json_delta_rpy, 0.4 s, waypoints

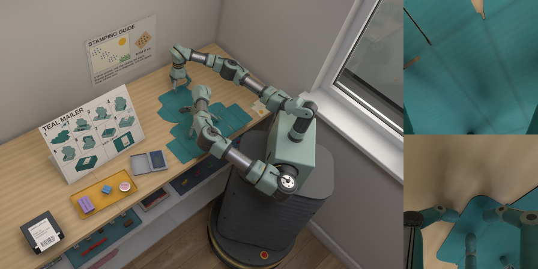R 615 -385 864, -9 7 -99, -79 61 11, 40, tips 0 -28 133, 24 14 132, -24 14 132. L 463 -174 844, -1 0 -100, 79 -62 -1, 142, tips 0 109 127, 96 -56 128, -96 -56 128. Base. Camera 360 1044 2360, 3 -61 -79, -97 -20 11

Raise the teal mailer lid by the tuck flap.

{"right": {"position": {"x": -5.3, "y": 3.9, "z": -13.5}, "rotation": {"roll": 0.2, "pitch": -0.3, "yaw": 0.5}, "thumb": {"thumb_x": 0.0, "thumb_y": 0.7, "thumb_z": 0.4}, "index": {"index_x": 0.5, "index_y": 0.4, "index_z": 0.1}, "middle": {"middle_x": -0.2, "middle_y": -0.1, "middle_z": 0.2}}, "left": {"position": {"x": 4.2, "y": -1.8, "z": -22.8}, "rotation": {"roll": 0.2, "pitch": 0.2, "yaw": 0.0}, "thumb": {"thumb_x": 0.0, "thumb_y": -3.1, "thumb_z": 3.7}, "index": {"index_x": -6.1, "index_y": 9.9, "index_z": 7.0}, "middle": {"middle_x": 4.1, "middle_y": 10.9, "middle_z": 6.0}}, "base": {"forward": 0.0, "left": -0.2, "turn_left": 0.0}}
